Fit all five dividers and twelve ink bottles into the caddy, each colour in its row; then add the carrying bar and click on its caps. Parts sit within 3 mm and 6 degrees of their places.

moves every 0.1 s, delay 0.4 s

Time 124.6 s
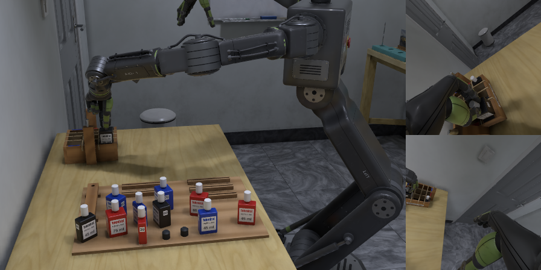C522 R495556646501600500407501536096t515488623i521606624m504606625r487607622l472604602e546520708 L426624582497600501526502403007t515465624i524444625m505443626r490457556l478459551e500560534

L502504500
L501503500
L501503500
L502504501
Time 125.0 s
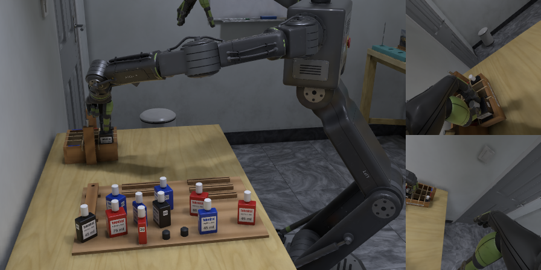C522 R495556646501600500407501536096t515488623i521606624m504606625r487607622l472604602e546520708 L426627583497600501526502403007t515465624i524444625m505443626r490457556l478459551e499561535

L502504501
L501504501
L501503501
L502503501
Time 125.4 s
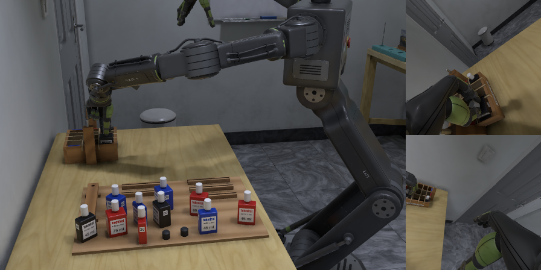C522 R495556646501600500407501536096t515488623i521606624m504606625r487607622l472604602e546520708 L426629582497600501526502403007t515465624i524444625m505443626r490457556l478459551e499563535

L502502501
hold
hold
hold
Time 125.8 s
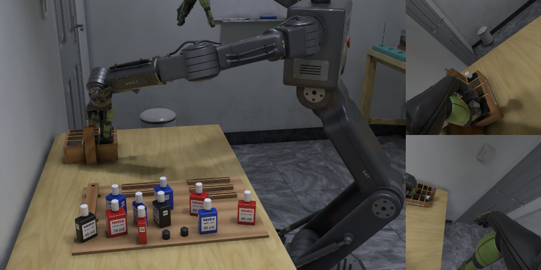C522 R495556646501600500407501536096t515488623i521606624m504606625r487607622l472604602e546520708 L426632582497600501526502403007t515465624i524444625m505443626r490457556l478459551e499564536

Lt500492498i499504499m500505498
Lt500498500i500501500m500501500
L502500500t500502500i500498500m500498500
Lt500503500i500496500m500496500
Lt500506500i500492500m500493500r500500501l500500501
Li500492500m500493500r500502504l500501503
Lt500502500i500495500m501496500r500501503
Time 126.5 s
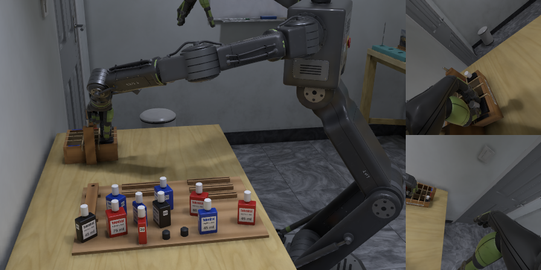C522 R495556646501600500407501536096t515488623i521606624m504606625r487607622l472604602e546520708 L426632583497600501526502403009t515466625i524444626m505442626r490457556l478459551e499564536

Lr500502506l501502506
L502494501m501501500l500500504e498495502
L502481501r500500504l500500503
L502468497499498501500t500502500i500498500m500499500r500500502l500500502
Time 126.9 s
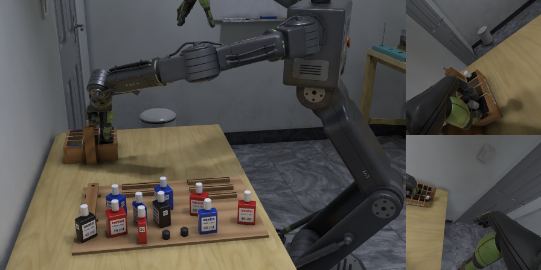C522 R495556646501600500407501536096t515488623i521606624m504606625r487607622l472604602e546520708 L426633582497600501526502403021t515472625i524436626m505435626r490458558l478459553e499564536

L505464486499495501500r500500502l501501502
L508469474499491502500r500500502l501501502
L511483462499489502500r500500502
L513495455499489502500
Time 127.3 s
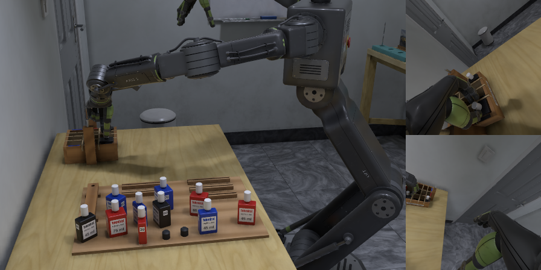C522 R495556646501600500407501536096t515488623i521606624m504606625r487607622l472604602e546520708 L426626582497600500527501404021t515471625i524435626m507435626r490459564l478460558e500560534

Re499501498 L513499451499489502500e525497471
L512499451499490502500e525497475
L513500451498490501500
L514500451498490501500
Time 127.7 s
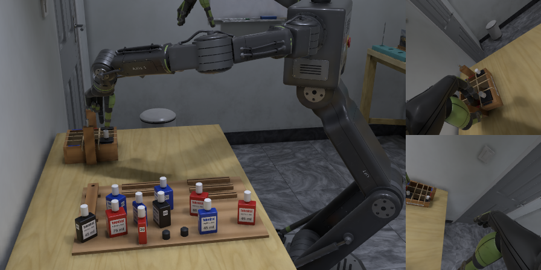C522 R495556646501600500407501536096t515488623i521606624m504606625r487607622l472604602e546520708 L430618566494600498541501409024t515473625i524433626m506434626r490459566l479461559e510556520

L513499450499490502500
L513499450499490502500
L513499450498490502500
L513500450497490501500
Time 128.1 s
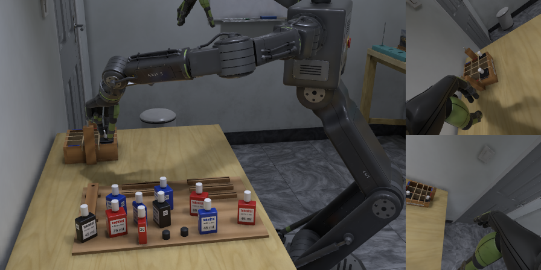C522 R495556646501600500407501536096t515488623i521606624m504606625r487607622l472604602e546520708 L434618547492600495553500415024t515473624i524433626m506434626r490459566l479461560e519555511

L513500450498490501500
L513500451498490501500
L513499451498490501500
L513499451498490501500
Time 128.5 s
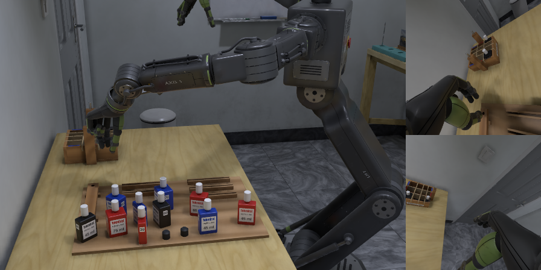C522 R495556646501600500407501536096t515488623i521606624m504606625r487607622l472604602e546520708 L439618525490599492566500425024t515473624i524433626m506434626r490459566l479461560e530556503

L513500450498490502500
L513500451497490502500
L512499454497489501500
L511502459498490501500
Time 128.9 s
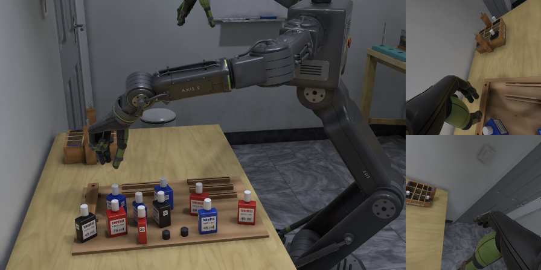C522 R495556646501600500407501536096t515488623i521606624m504606625r487607622l472604602e546520709 L445619502490599488577499436024t515473624i524433626m506434626r490459566l479461560e538557499

L507510473498493501500
L504515486498496500500
L502509496
hold
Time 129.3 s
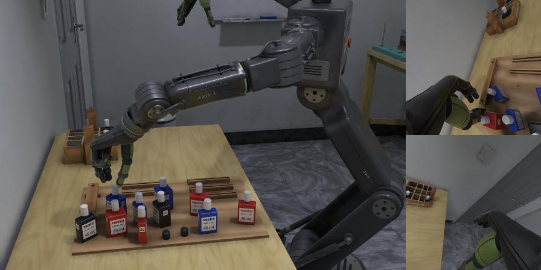C522 R495556646501600500407501536096t515488623i521606624m504606625r487607622l472604602e546520709 L450620479491598483587499450024t515473624i524433626m506434626r490459566l479461560e543557497

hold
L502498501
hold
L502501501
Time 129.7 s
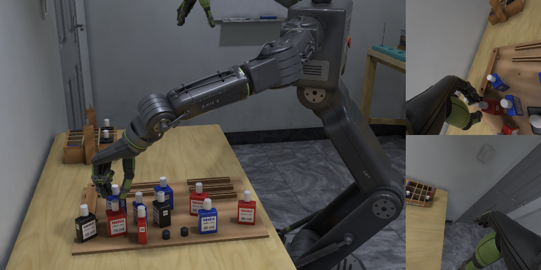C522 R495556646501600500407501536096t515488623i521606624m504606625r487607622l472604602e546520709 L451624475492598481588498453024t515473625i524433626m506434626r490459566l479461560e542557498

L502508503501499500500
L503514503
L502515502
L502513501
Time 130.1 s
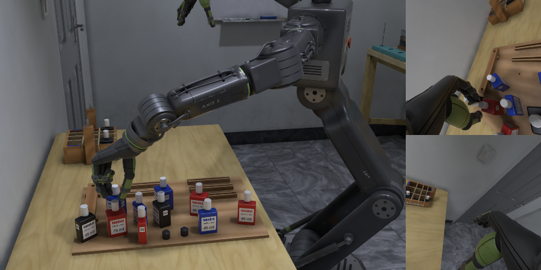C522 R495556646501600500407501536096t515488623i521606624m504606625r487607622l472604602e546520709 L451624475491598481588498453024t515473625i524433626m506434626r490459566l479461560e542557498

L501506502
hold
hold
hold
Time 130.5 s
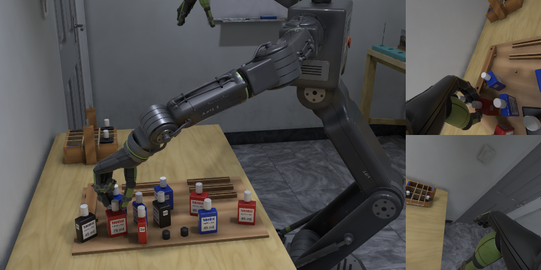C522 R495556646501600500407501536096t515488623i521606624m504606625r487607622l472604602e546520709 L451632475492598482589499454024t515473625i524433626m506434626r490459566l479461560e540557499

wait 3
L502497501
hold
hold
Lt500497500i500503500m500504500
Lt500494500i500506500m500506500
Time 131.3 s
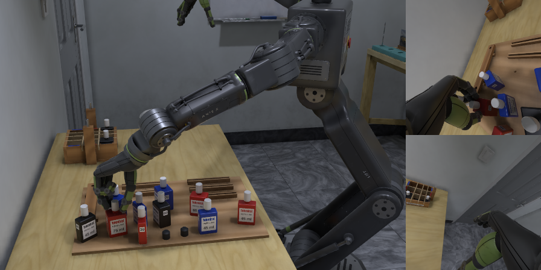C522 R495556646501600500407501536096t515488623i521606624m504606625r487607622l472604602e546520709 L451632475492598482589499454024t515473625i524433626m506434626r490459566l479461560e540557499

Lm500506499
Lt500495500i499506500m500507499
Lt500495500i499506500m500506500
Lt500495500i500506500m500505500
Lt500498499i500502499m500501499
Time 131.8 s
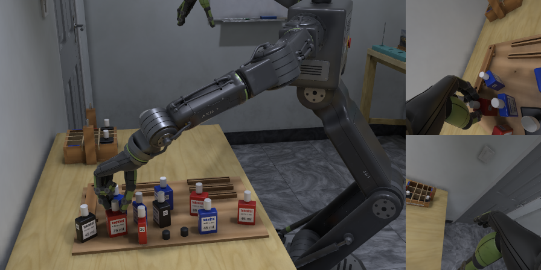C522 R495556646501600500407501536096t515488623i521606624m504606625r487607622l472604602e546520709 L451632475492598482589499454019t515470625i524436626m506437626r490459566l479461560e540557499

Lt501493498i499502499m500503498r500500499l500500499
Lt501489496i499504498m499505497r500500497l500500498
Lt502487496i499506498m499506497l501500497
Lr500500497
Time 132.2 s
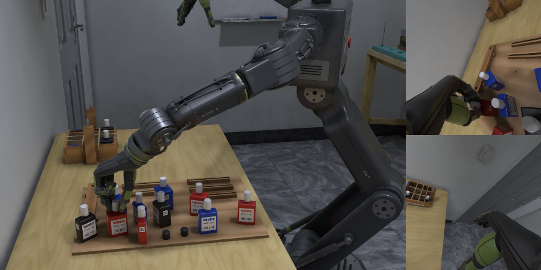C522 R495556646501600500407501536096t515488623i521606624m504606625r487607622l472604602e546520709 L451632475492598482589499454010t515467625i524442626m507442626r490459566l479461560e540557499

L501488502t501491497i499505498m500505498r500500497l501499497
L502473502
L502459503501501500500t500492498r500500497l500500498
L501450505t500491498r500500497l500500498
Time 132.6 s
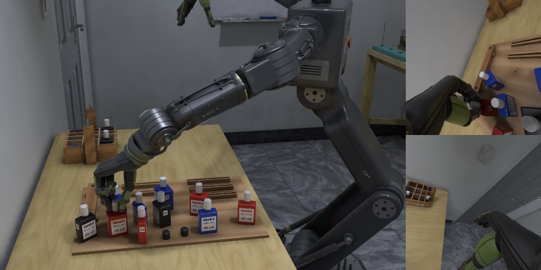C522 R495556646501600500407501536096t515488623i521606624m504606625r487607622l472604602e546520709 L451632475492598482589499454008t515465624i524442626m506442625r490459564l479461558e540557499

L497452516500502500500t500489497i499505499m500506498l500500498
L492460528500502501500t501488496m500506497r500499497l500499498
L488471539500502501500i499506498l500499498
L486481546500503500500
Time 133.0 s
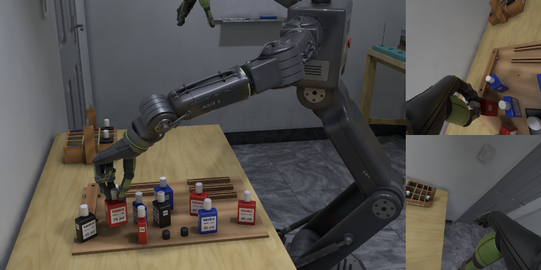C522 R495556646501600500407501536096t515488623i521606624m504606625r487607622l472604602e546520709 L451619476492598482588499453008t515466624i524442625m506442625r490459560l479461555e545556497

L484487549500503500500i498506498r499499499l500499499
L484488549500502501500
L485488549500502501500
L485489549501503500500
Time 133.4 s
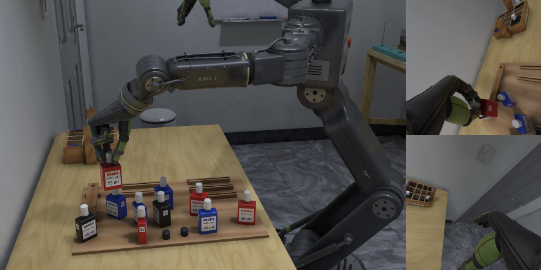C522 R495556646501600500407501536096t515488623i521606624m504606625r487607622l472604602e546520709 L447604489490598482587500450007t515465624i524443625m506442625r490459557l479460552e544555497

L485489550501503500500
L484488550500502501500
L484488549500502501500
L485489549500502501500
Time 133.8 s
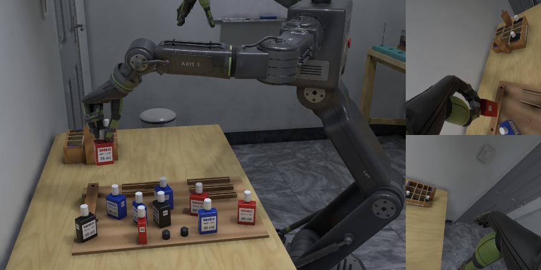C522 R495556646501600500407501536096t515488623i521606624m504606625r487607622l472604602e546520709 L440600508489598482585500448008t515465624i524443626m506442625r490458556l478459551e540555499

Re499500498 L485489548500502501500e474495517
L485488549500503501500
L485487549
L485489549500502501500
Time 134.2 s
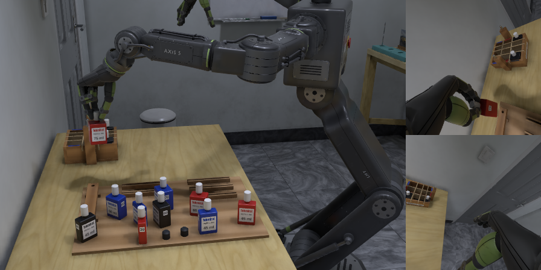C522 R495556646501600500407501536096t515488623i521606624m504606625r487607622l472604602e546520709 L432596530488598483583501445008t515465624i524443626m506442625r490458556l478459551e529555504

L484489549500502501500
L485490549500503501500
L486499547501503501500
L487511543501503501500
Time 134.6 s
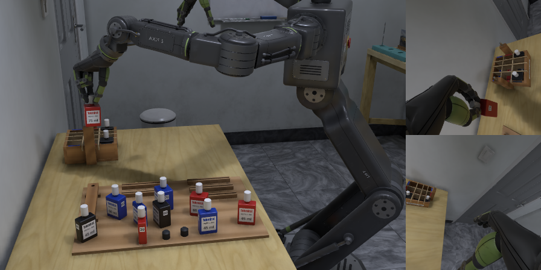C522 R495556646501600500407501536096t515488623i521606624m504606625r487607622l472604602e546520708 L425592551487598483581501442008t515465624i524443626m506442625r490458556l478459551e518553512

L490527531500503501500
L495540517e493512510
L500541505500501501500e498513503
L502535501e498512502
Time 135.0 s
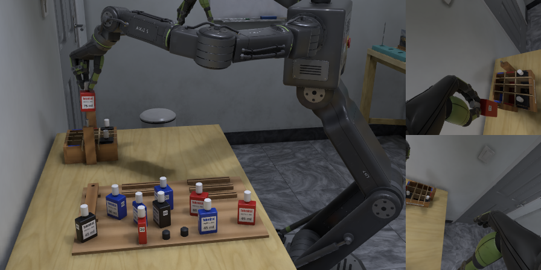C522 R495556646501600500407501536096t515488623i521606624m504606625r487607622l472604602e546520708 L417590572485598485579502439008t515465624i524443626m506442625r490458556l478459551e506552524

L502528500e500510501
L501523501
L501515501
hold
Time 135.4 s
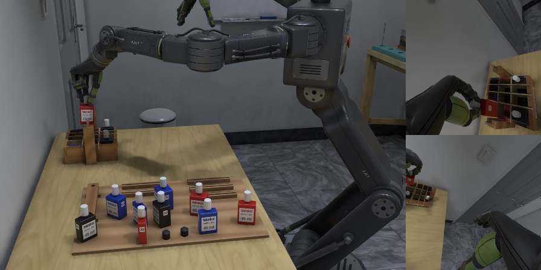C522 R495556646501600500407501536096t515488623i521606624m504606625r487607622l472604602e546520708 L414607581484598485577503436008t515465624i524442626m506442625r490458556l478459551e502558529

L502499500
hold
hold
hold
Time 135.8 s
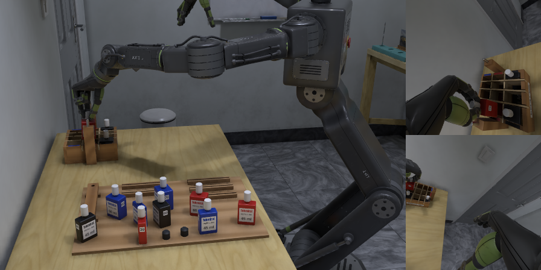C522 R495556646501600500407501536096t515488623i521606624m504606625r487607622l472604602e546520708 L414616581484598485577503436008t515465624i524442626m506442625r490458556l478459551e502560530

L501498501500501499500
L500500501502504497500t500489497r500499499
L500502501503505495500
L501504500502503497500
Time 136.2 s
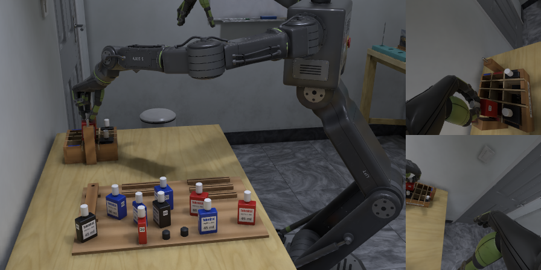C522 R495556646501600500407501536096t515488623i521606624m504606625r487607622l472604602e546520708 L414616581484598485577503436008t515465624i524442626m506442625r490458556l478459551e502560530

L501504501
L502503501
L502503501
L502504500500500500500
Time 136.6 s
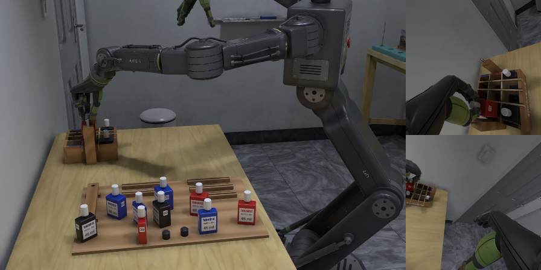C522 R495556646501600500407501536096t515488623i521606624m504606625r487607622l472604602e546520708 L413618581488599489574501432008t515465624i524443626m506442625r490457556l478459551e501561531

L501504501
L501504501
L502504500
L502504500
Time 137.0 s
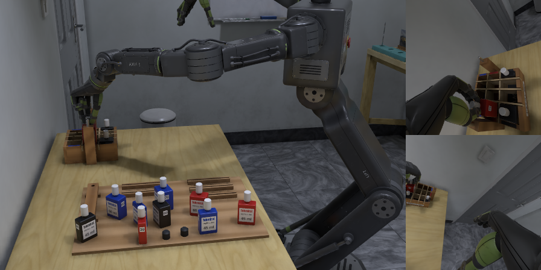C522 R495556646501600500407501536096t515488623i521606624m504606625r487607622l472604602e546520708 L414620581488599489573501432008t515465625i524443626m506442625r490457556l478459551e501562531

L501503501
L501503501
L502504501
L502504500
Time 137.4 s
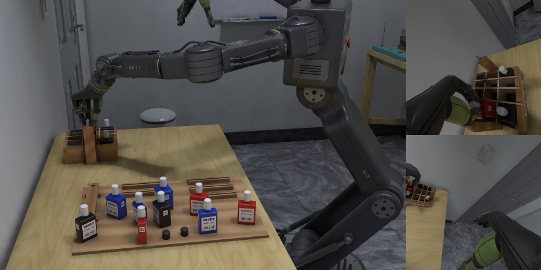C522 R495556646501600500407501536096t515488623i521606624m504606625r487607622l472604602e546520708 L414623581488599489573501432008t515465625i524443626m506442625r490457556l478459551e501563532

L502504500
L501504501
L501504501
L501503501
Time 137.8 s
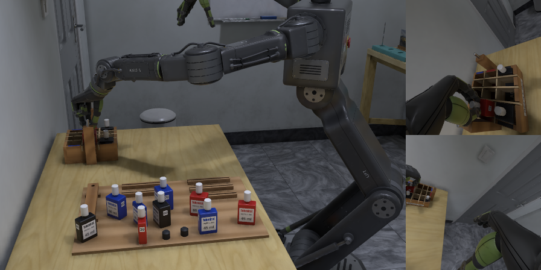C522 R495556646501600500407501536096t515488623i521606624m504606625r487607622l472604602e546520708 L414626581488599489573501432008t515465625i524443626m506442625r490457556l478459551e501565532

L502503500
L502504500
L502504500
L502504501
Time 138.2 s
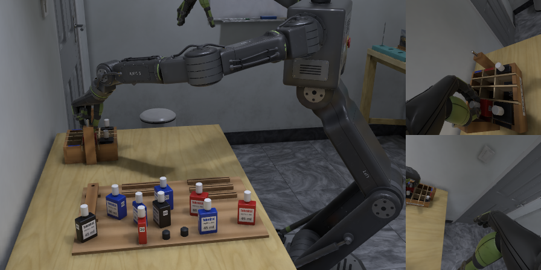C522 R495556646501600500407501536096t515488623i521606624m504606625r487607622l472604602e546520708 L413628581488599489573501432008t515465625i524443626m506442625r490457556l478459551e501566533

L501503501
L501503501
L502502501
hold
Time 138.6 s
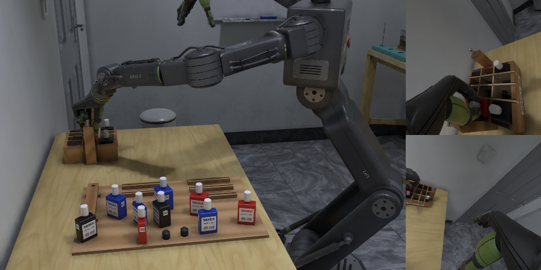C522 R495556646501600500407501536096t515488623i521606624m504606625r487607622l472604602e546520708 L414631581488599489573501432008t515465625i524443626m506442625r490457556l478459551e501567533

hold
Lt500492498i499504499m500504499
Lt500498500i500501500m500501500
Lt500501500i500499500m500499500
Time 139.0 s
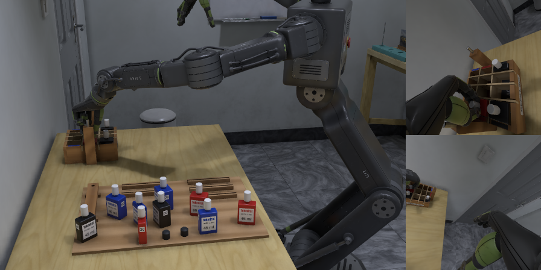C522 R495556646501600500407501536096t515488623i521606624m504606625r487607622l472604602e546520708 L414632581488599489573501432008t515465624i524443626m506442625r490457556l478459551e501568533

Lt500504500i500497500m500497500
Lt500505499i500494499m500495499r500500501
L501500501t500506499i500493499m500494499r500503503l501502503
Lt501503500i500495500m500496500r500502506l500502505
Li500498500r500501504l500502504
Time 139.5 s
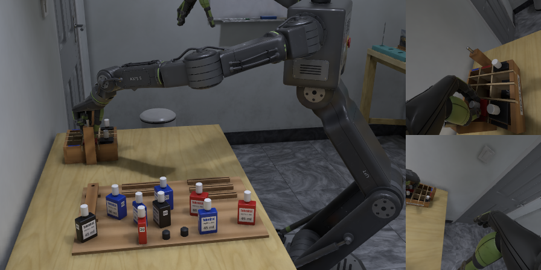C522 R495556646501600500407501536096t515488623i521606624m504606625r487607622l472604602e546520708 L414632581488599489573501432009t514466625i524442626m506441626r490457556l478459551e501568533

L502494500r500500503
L502481500t500499500i500501500r500500502l501500502
L502466500e500486496
L502455500r500500502e501480495
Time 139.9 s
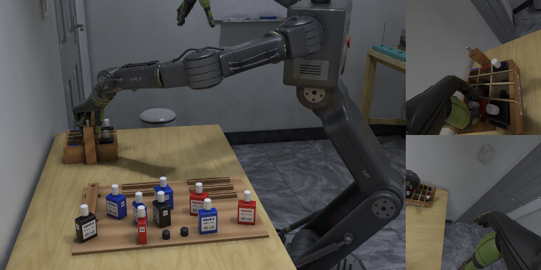C522 R495556646501600500407501536096t515488623i521606624m504606625r487607622l472604602e546520708 L414632581488599489573501432022t515472624i524435625m507435625r490460560l478461555e501568534

L504450497501500499500r500500502l500500502
L511452487r500500502
L518462475501500498500t500502500i500498500m500499500r500500502l500500502
L524480464501499498500r500500502
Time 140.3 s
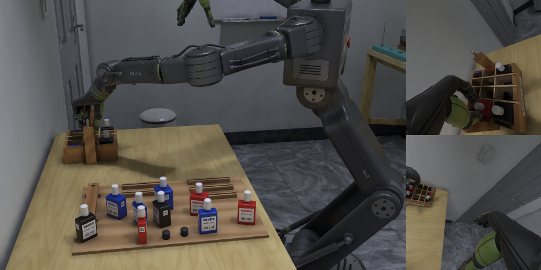C522 R495556646501600500407501536096t515488623i521606624m504606625r487607622l472604602e546520708 L414623581488599489573501432021t515471624i524436625m507435625r490460563l479461557e501562531

L528496458502499497500
L529504456m500499500
L530507456501500498500
L530506457501499498500
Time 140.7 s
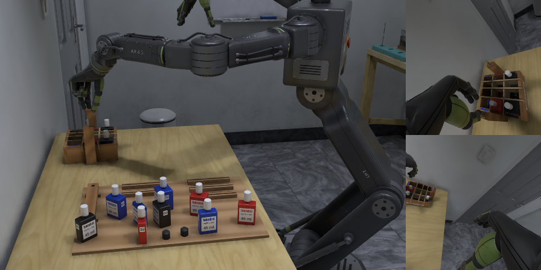C522 R495556646501600500407501536096t515488623i521606624m504606625r487607622l472604602e546520708 L419605573490599491574501432022t515472624i524435625m507435625r490460565l478461559e508557521

L530506457501499498500
L529507456502499498500
L529507456
L529507457501500498500
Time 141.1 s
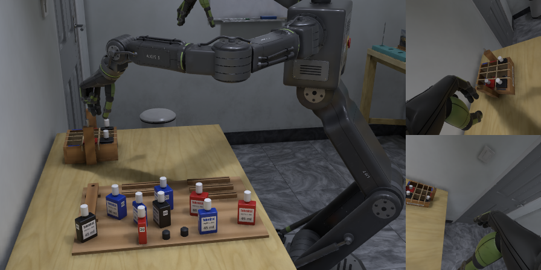C522 R495556646501600500407501536096t515488623i521606624m504606625r487607622l472604602e546520708 L431607553493599493574500433024t515473624i524434625m507434625r490460566l478461560e523557508

L529507457501500498500
L529507456501499498500
L530507456501499498500e526497490
L530506456e525499492
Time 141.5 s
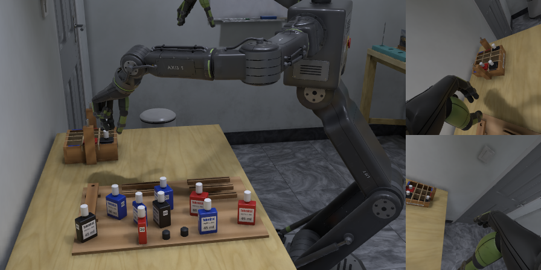C522 R495556646501600500407501536096t515488623i521606624m504606625r487607622l472604602e546520708 L442610536495600495575501434024t515473624i524434625m507434625r490460566l478461560e534556501

L529506456501500499500e522500494
L529507457502499498500
L529507457
L529507456501499498500
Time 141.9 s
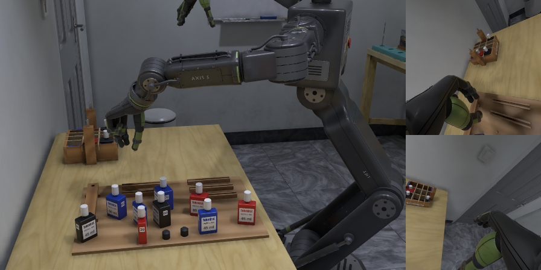C522 R495556646501600500407501536096t515488623i521606624m504606625r487607622l472604602e546520709 L455614517498600496576499435024t515473624i524434625m507434625r490460566l478461560e547554496

L527509460
L519515473501500499500
L510517486
L503511496500500499500
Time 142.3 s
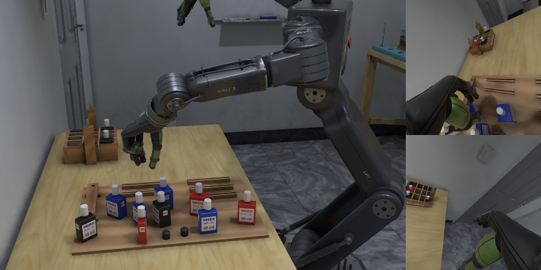C522 R495556646501600500407501536096t515488623i521606624m504606625r487607622l472604602e546520709 L468617498499600499576500436024t515473624i524434625m507434625r490460566l478461560e557554494

hold
L501499501
L502498501
L502500501
